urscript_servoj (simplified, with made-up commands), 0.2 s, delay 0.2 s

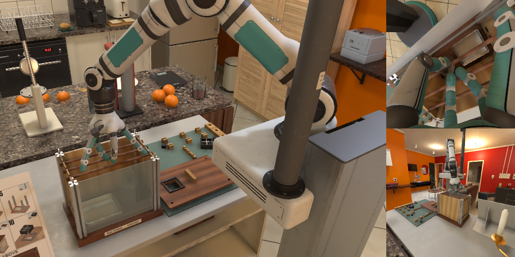R joints -41 44 92 13 53 33, 438 396 269, -24 4 -97, 97 -1 -24, 18, tips 0 -16 146, 96 -31 142, 10 14 146, -10 15 146, -97 -32 142. Torso joints 985. Base. Camera -428 679 935, 70 -47 -53, -53 -84 5
servoj([-0.7209, 0.7631, 1.6141, 0.2321, 0.9334, 0.5820])
rq_move(226)
set_thumb([0.000, -0.016, 0.146])
set_index([0.096, -0.031, 0.142])
set_middle([0.010, 0.014, 0.146])
set_ring([-0.010, 0.015, 0.146])
set_little([-0.097, -0.032, 0.142])
set_torso([0.985])
set_base([0.000, 0.000, 0.0000])

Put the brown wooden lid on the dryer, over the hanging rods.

servoj([-0.6578, 0.6132, 1.7644, 0.1602, 0.9370, 0.3196])
rq_move(204)
set_thumb([0.000, -0.024, 0.146])
set_index([0.112, -0.036, 0.130])
set_middle([0.014, 0.020, 0.146])
set_ring([-0.013, 0.019, 0.146])
set_little([-0.111, -0.036, 0.131])
